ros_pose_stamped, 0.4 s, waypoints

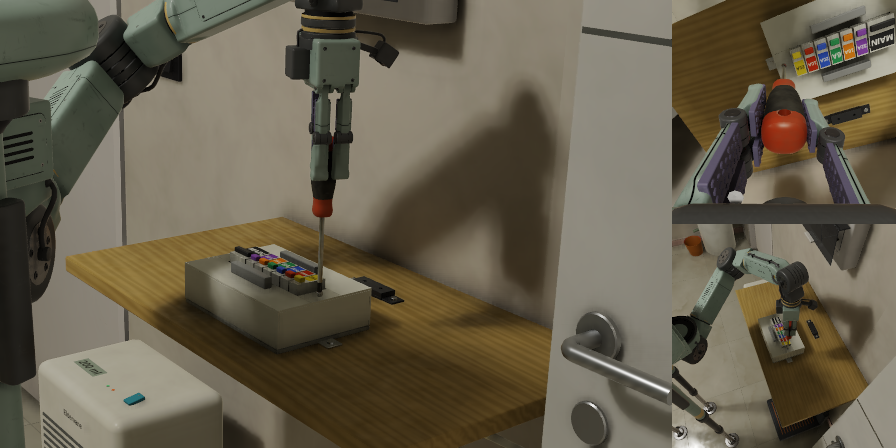R 544 -221 228, 0 0 -100, 65 76 -1, 30. Base. Camera -564 -897 543, 82 49 -29, 52 -85 3
pose: {position: {x: 0.5443, y: -0.2205, z: 0.2284}, orientation: {x: -0.344, y: -0.939, z: 0.002, w: 0.002}}
gripper: {position: 0.0299}
base: {forward: 0.0000, left: 0.0000, turn_left: 0.000}

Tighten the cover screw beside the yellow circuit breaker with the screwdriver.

pose: {position: {x: 0.5442, y: -0.2223, z: 0.2324}, orientation: {x: -0.535, y: -0.845, z: 0.003, w: 0.000}}
gripper: {position: 0.0203}
base: {forward: -0.0001, left: 0.0001, turn_left: 0.000}
